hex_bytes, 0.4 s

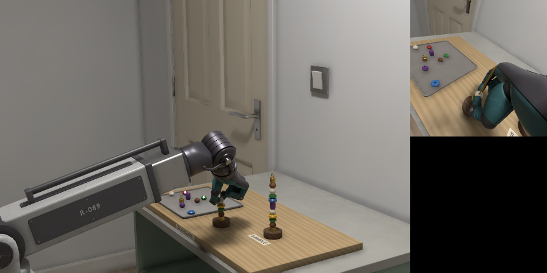R 28 532 1569, -27 94 22, 63 0 78, 0, tips 18 34 104, 19 60 104, 7 34 77, -8 30 70, -17 31 62. Base. Camera 615, -1 22 98, 100 3 0

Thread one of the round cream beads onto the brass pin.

7F67FB818800800800FFF8008008007F981E80B8008008008037FF813800800800800800800
